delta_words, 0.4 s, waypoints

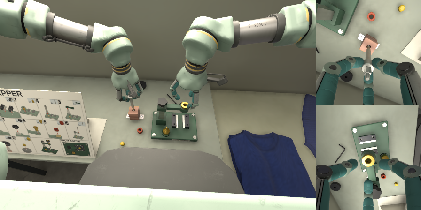R 105 440 323, 0 100 0, -69 0 -73, 44, tips 0 -30 147, 26 15 147, -26 15 147. L -115 484 366, 1 100 1, -56 1 -83, 17, tips 0 16 146, 15 -9 146, -13 -8 146. Base. Head 3 56. Camera 654, 0 83 55, 100 0 0

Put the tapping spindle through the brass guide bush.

R right 0 tipaway 0 open 1t500499500i501501500m500500500 L up 26 tipleft 1 close 15t500488494i483510490m517509489
